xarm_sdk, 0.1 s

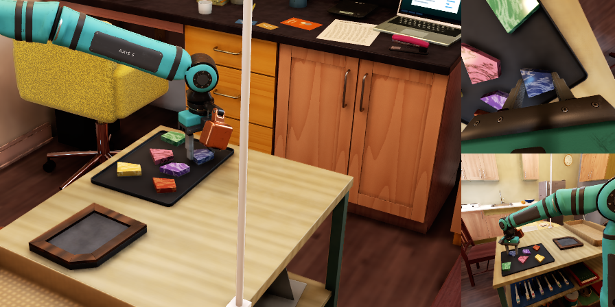R 424 512 843, 0 0 -100, 17 99 0, 54. Camera 1722 -615 1741, -64 61 -46, 68 73 2
arm.set_servo_cartesian([424.2, 511.6, 843.2, -179.9, 0.0, 170.2])
arm.set_gripper_position(415)

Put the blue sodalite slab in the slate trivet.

arm.set_servo_cartesian([424.7, 511.2, 849.7, -180.0, 0.0, 170.2])
arm.set_gripper_position(394)
